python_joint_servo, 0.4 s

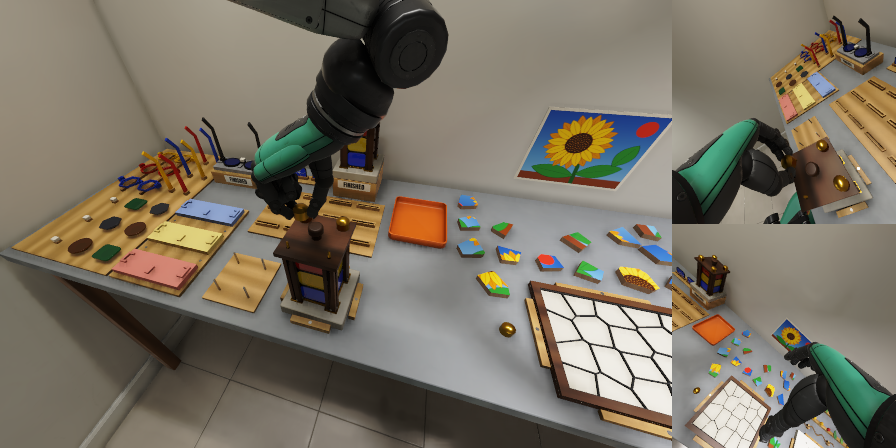R joints 129 80 -68 109 -87 104 -151, 408 -364 418, 1 0 -100, 100 -1 1, 96, tips 15 -12 123, 21 106 124, 4 106 125, -13 107 122, -28 104 102. L joints 147 18 -120 106 115 -104 155, 427 106 234, 1 0 -100, -7 -100 0, 15, tips 15 -32 124, 23 -62 125, 6 -62 125, -10 -42 56, -22 -42 51. Torso joints 207. Base. Head 9 33. Camera 161 13 460, 72 13 -68, 15 -99 -3
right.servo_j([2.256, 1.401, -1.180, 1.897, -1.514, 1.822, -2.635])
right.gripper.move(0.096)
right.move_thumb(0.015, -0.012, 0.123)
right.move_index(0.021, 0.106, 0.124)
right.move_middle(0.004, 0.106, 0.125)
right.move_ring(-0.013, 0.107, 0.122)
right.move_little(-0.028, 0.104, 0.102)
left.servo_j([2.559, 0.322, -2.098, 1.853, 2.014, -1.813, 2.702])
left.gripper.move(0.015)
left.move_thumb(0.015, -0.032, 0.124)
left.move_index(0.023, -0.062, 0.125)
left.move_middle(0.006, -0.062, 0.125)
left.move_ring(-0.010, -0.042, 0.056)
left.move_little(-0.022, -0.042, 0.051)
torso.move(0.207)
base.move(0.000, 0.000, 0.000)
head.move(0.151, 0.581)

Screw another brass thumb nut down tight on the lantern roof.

right.servo_j([2.251, 1.404, -1.183, 1.899, -1.516, 1.816, -2.636])
left.servo_j([2.573, 0.324, -2.201, 1.815, 2.160, -1.821, 2.896])
left.gripper.move(0.000)
left.move_thumb(0.016, -0.040, 0.121)
left.move_index(0.023, -0.058, 0.123)
left.move_middle(0.006, -0.058, 0.123)
left.move_ring(-0.011, -0.042, 0.057)
torso.move(0.208)
